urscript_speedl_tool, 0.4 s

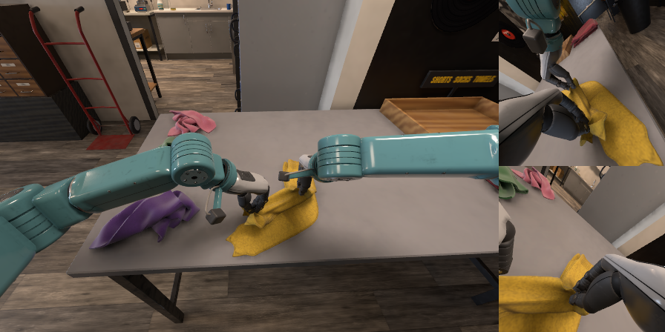R 144 404 349, 0 100 0, 11 0 99, 0, tips 17 34 125, 22 49 125, 6 48 125. L 6 404 277, 0 100 0, -87 0 -49, 0, tips 14 -46 123, 19 -58 125, 4 -54 125. Base. Head 0 43. Camera 1278, 0 68 73, 100 0 0

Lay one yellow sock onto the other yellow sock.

speedl(in_tool([-0.011, -0.064, 0.056, 0.00, 0.00, 0.00]), a=5) # right
rq_move(255) # right
set_thumb([0.000, 0.000, 0.000]) # right
set_index([0.000, 0.000, 0.000]) # right
set_middle([0.000, 0.000, 0.000]) # right
speedl(in_tool([0.061, 0.030, 0.057, 0.00, 0.00, 0.00]), a=5) # left
rq_move(254) # left
set_thumb([0.000, 0.000, 0.000]) # left
set_index([0.000, 0.000, 0.000]) # left
set_middle([0.000, 0.000, 0.000]) # left
set_base([0.000, 0.000, 0.000])
set_head([0.00, 0.00])
